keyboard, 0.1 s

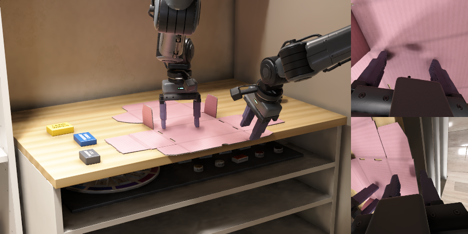R 194 491 1481, -24 86 44, 42 50 -76, 40. L 7 506 1588, 0 100 0, 99 0 12, 84. Base. Camera 527, 0 29 96, 100 1 0

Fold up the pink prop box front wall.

-
